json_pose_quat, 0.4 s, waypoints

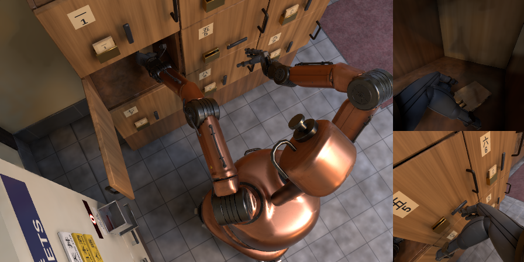R 484 -141 219, 59 68 -43, 54 -73 -41, 81, tips 13 -10 103, 18 89 104, 3 90 105, -11 90 102. L 788 142 34, 58 -43 -69, -59 -81 1, 58, tips 13 9 104, 13 -86 105, 5 -37 62, -9 -34 55. Camera -31 324 1471, 27 -13 -95, -48 -88 -1
{"right": {"position": [0.484, -0.141, 0.219], "rotation": [0.328, -0.830, -0.162, -0.421], "gripper": 0.081, "thumb": [0.013, -0.010, 0.103], "index": [0.018, 0.089, 0.104], "middle": [0.003, 0.090, 0.105], "ring": [-0.011, 0.090, 0.102]}, "left": {"position": [0.788, 0.142, 0.034], "rotation": [0.125, 0.876, -0.282, 0.370], "gripper": 0.058, "thumb": [0.013, 0.009, 0.104], "index": [0.013, -0.086, 0.105], "middle": [0.005, -0.037, 0.062], "ring": [-0.009, -0.034, 0.055]}}

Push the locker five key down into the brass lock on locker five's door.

{"left": {"position": [0.792, 0.144, 0.028], "gripper": 0.057, "thumb": [0.013, 0.007, 0.105], "index": [0.012, -0.086, 0.105]}}
